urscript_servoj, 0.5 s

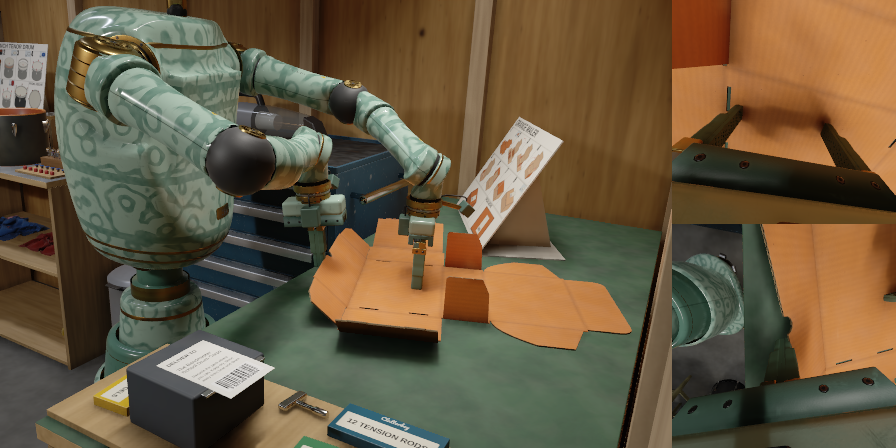R joints 78 28 -96 118 93 -103 32, 378 -72 51, 12 1 -99, 99 4 12, 0. L joints 87 -1 -108 49 118 -83 79, 558 14 15, -1 0 -100, 7 -100 0, 109. Torso joints 327. Base. Camera 637 -1109 450, -21 93 -29, 97 23 3
servoj([1.3689, 0.4857, -1.6704, 2.0674, 1.6297, -1.7920, 0.5646]) # right
rq_move(255) # right
servoj([1.5116, -0.0215, -1.8804, 0.8527, 2.0618, -1.4537, 1.3750]) # left
rq_move(1) # left
set_torso([0.327])
set_base([0.000, 0.000, 0.0000])

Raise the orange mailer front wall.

servoj([1.3726, 0.5938, -1.5098, 1.8536, 1.8346, -1.6787, 0.1430]) # right
servoj([1.4942, -0.0184, -1.8740, 0.8415, 2.0571, -1.4345, 1.3443]) # left
set_base([0.000, 0.000, 0.0003])
